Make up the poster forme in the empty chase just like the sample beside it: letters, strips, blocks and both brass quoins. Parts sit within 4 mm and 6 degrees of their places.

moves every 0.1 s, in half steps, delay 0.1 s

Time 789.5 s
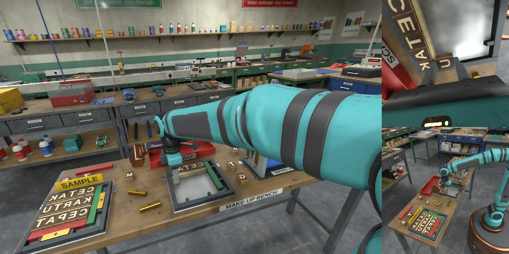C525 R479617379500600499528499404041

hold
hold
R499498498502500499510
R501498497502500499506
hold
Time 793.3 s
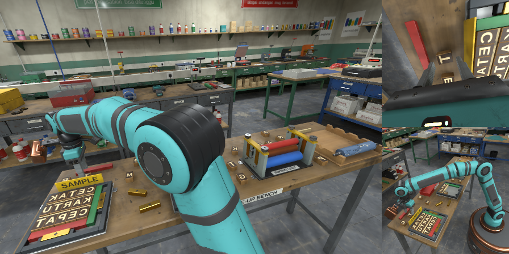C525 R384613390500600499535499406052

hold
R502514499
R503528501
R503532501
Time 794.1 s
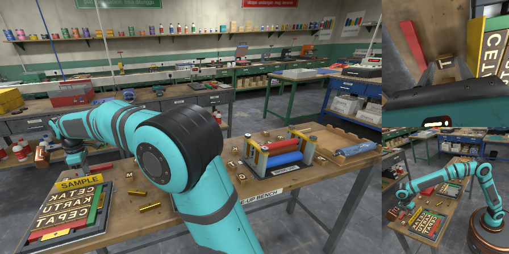C525 R384619390500600499535499406052

R502496499500500500483
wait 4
R504498498500500500492
hold
hold
R502472499
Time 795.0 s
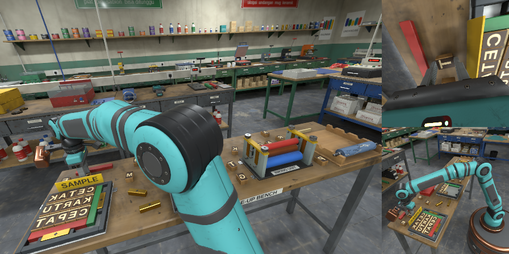C525 R384619390500600499535499406041

R506446499
R523416497
R548408495
R575414492
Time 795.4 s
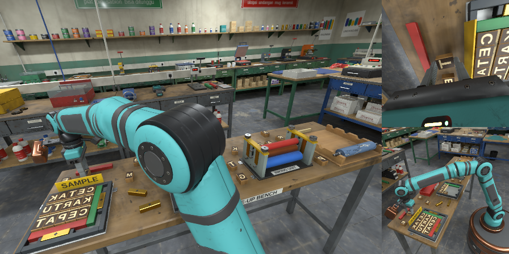C525 R386610390500600499535499406041

R600434489500502500500
R625462487
R644484485500504500500
R658498486500504500500
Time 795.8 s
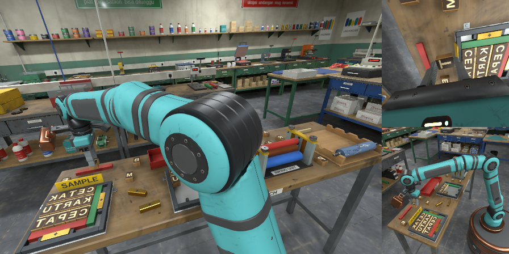C525 R405599388500600499535500406041

R661502485500504500500
R661502485502504499500
R661504485501504497500
R661506485501504497500
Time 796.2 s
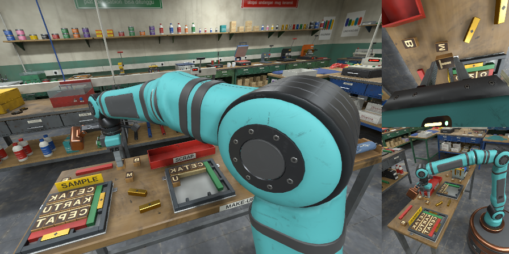C525 R434600385499600500532500405041

R661508485499504498500
R661512485500504500500
R659516484500504500500
R650524485
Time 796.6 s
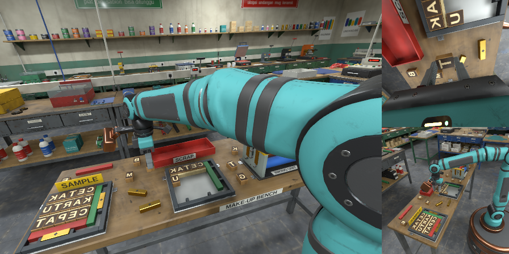C525 R463602383499600500530500405041

R636528487501502497500
R601534491501502497500
R563534494
R527524497
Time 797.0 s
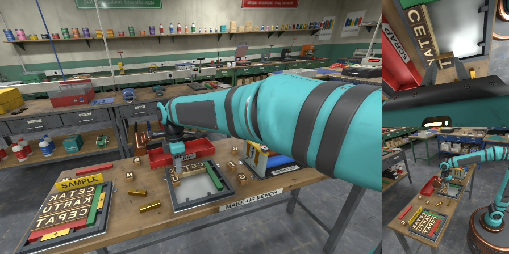C525 R485608381499600500528500404041

hold
R502498499
hold
hold
hold
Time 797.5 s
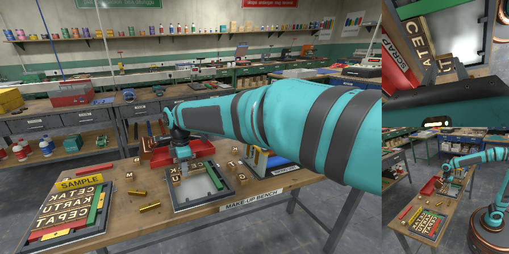C525 R487610381500600500528500404041

hold
R499498498
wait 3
R501514497
R502528499
R500534500
R498526501
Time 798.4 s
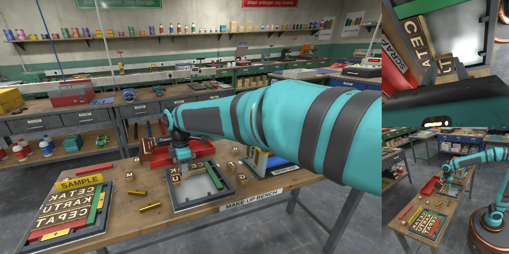C525 R487614381500600500528500404041

R496514502
R496506502
hold
hold
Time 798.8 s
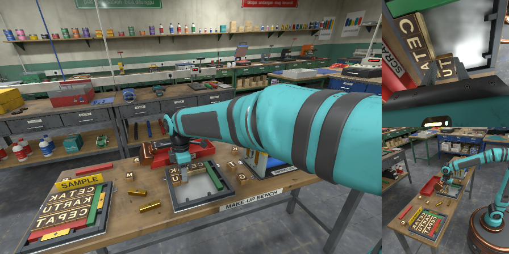C525 R487617381500600500528500404041

hold
R499498498500500500510
R499498498500500500506
hold
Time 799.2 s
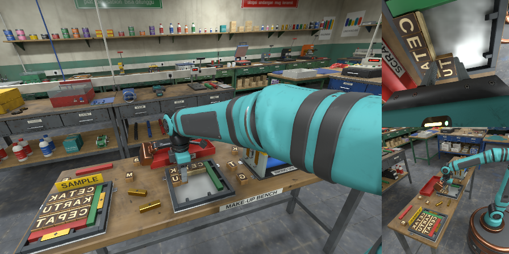C525 R486617381500600500528500404048

hold
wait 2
R512480508
R528464520
R558448544
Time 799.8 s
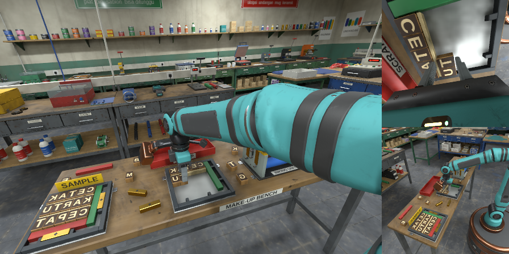C525 R488614383500600500528500404047

R582444565
R604440579
R613440584500502500505
R617438584
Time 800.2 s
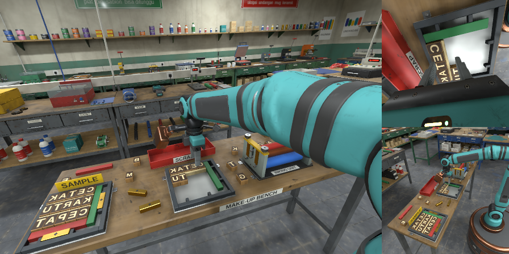C525 R505604396499600499528500404052

R618438582
R619438579
R621438578
R624438575
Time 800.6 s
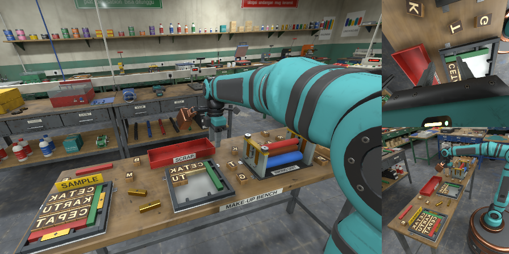C525 R526593411499600499527500404052

R626442574501502497500
R630456572
R631474572
R632500569
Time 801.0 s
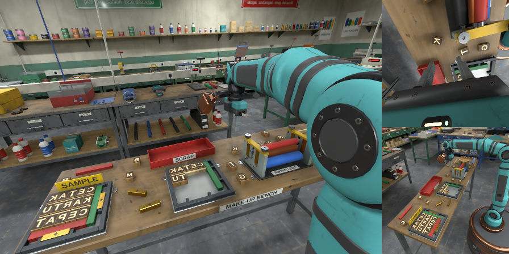C525 R549585425499600499527500404052

R633518566
R632540563501502497500
R630552559
R629560555
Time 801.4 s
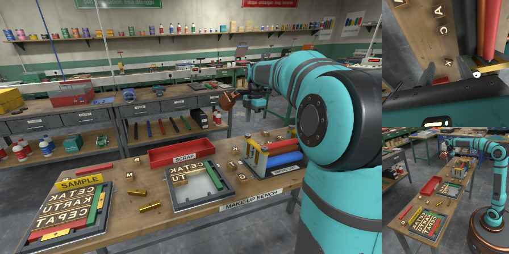C525 R573590437499600500526500403052

R630562553
R632562552
R633562549
R627560545
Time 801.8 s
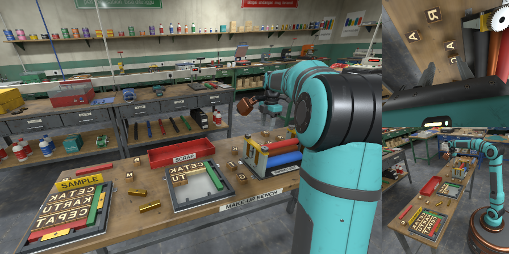C525 R597602447499600500526500403052

R617556539
R585550526499502498500
R555540516
R524524505
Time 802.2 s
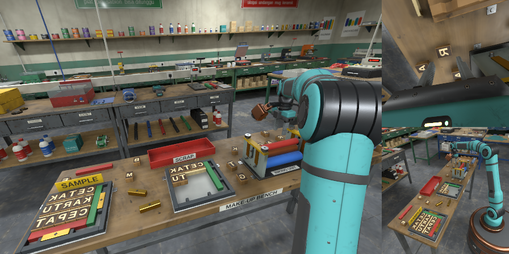C525 R615612453500600499525499403052

R509508500502500499500
hold
hold
hold
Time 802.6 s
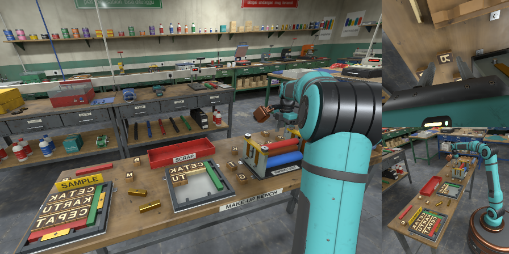C525 R616613453500600500525500403052

hold
R497498497
hold
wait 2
R501512497
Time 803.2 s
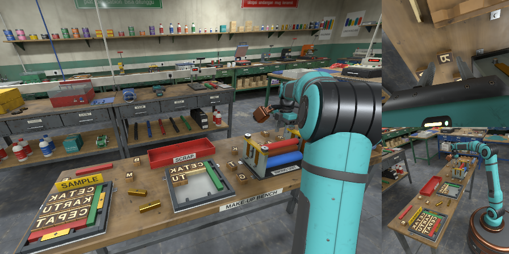C525 R616613453500600500525500403052

R501528497
R501532497
R499522498
R499508498
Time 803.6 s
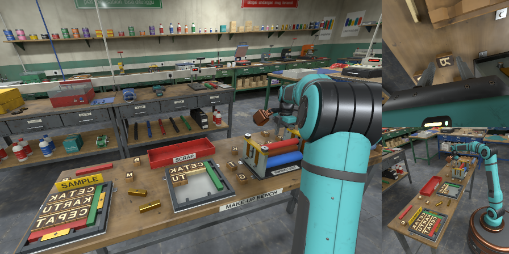C525 R616619453500600500525500403052

hold
hold
R499496498500500500483
hold
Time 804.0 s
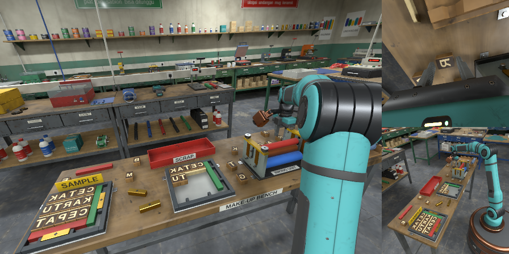C525 R616619453500600500525500403046

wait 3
R499496498500500500492
hold
hold
R498472496
R495446493
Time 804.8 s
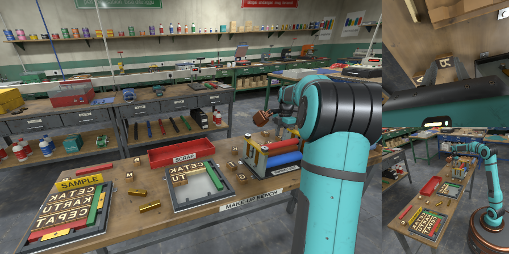C525 R616619453500600499525499403041

R476422484
R452418471
R418420453
R394422437
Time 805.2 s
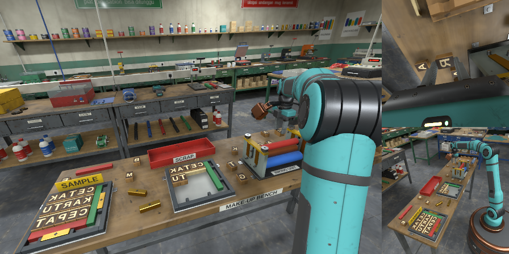C525 R608605449500600500525500403041

R379426428500498500500
R376426425
R377428427
R377428427
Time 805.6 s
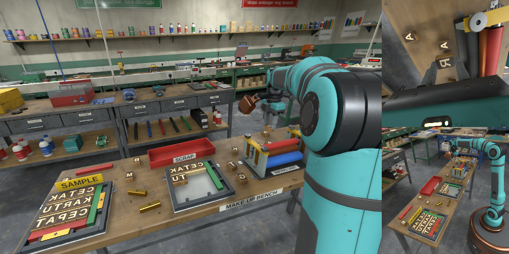C525 R586592436501600500526500403041

R375428428
R374432426
R372450425501498502500
R369474424
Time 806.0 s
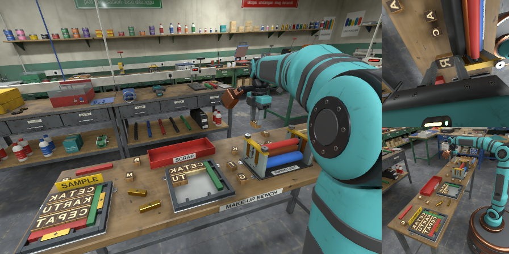C525 R564580423501600500526500403041

R367498425
R369514424498498501500
R372536425
R374556426
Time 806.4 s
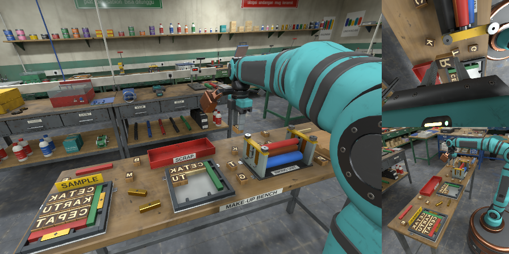C525 R540582409501600500527499404041

R375568428
R375572428501498502500
R375572428
R377572427
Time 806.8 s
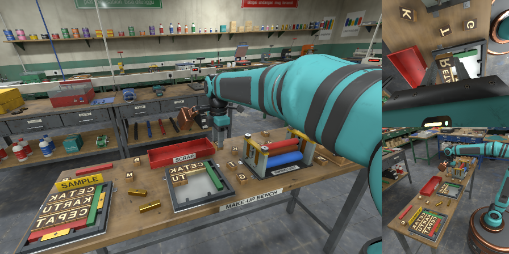C525 R517595396501600500528500404041

R383568431
R392564438
R416554452
R444544467
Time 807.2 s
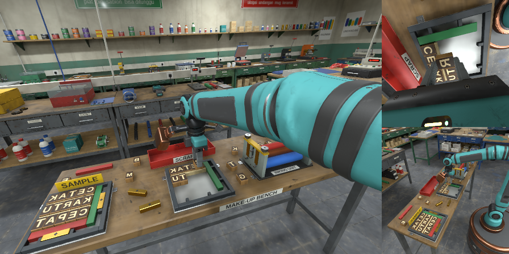C525 R498607385501600500528500404041

R471526484
R491510493
hold
hold
